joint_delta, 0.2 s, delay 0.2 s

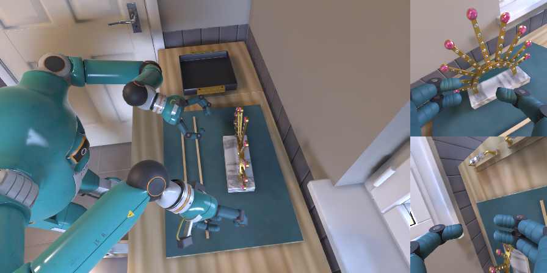R joints 143 92 -98 107 82 -74 -116, 598 -350 261, 62 -15 -77, -73 26 -64, 40, tips 0 -29 129, 12 28 131, -12 28 130. L joints 92 33 -43 119 22 -101 128, 583 -10 205, 86 -18 -47, -37 -85 -36, 45, tips 0 32 130, 12 -31 131, -12 -30 131. Torso joints 396. Base. Camera 538 -531 853, 4 59 -81, 100 -10 -2

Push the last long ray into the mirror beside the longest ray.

R500500500500500499500501t500500500i500500500m500500500 L522589598485784462410501t500500500i500500500m500500500 B500500500
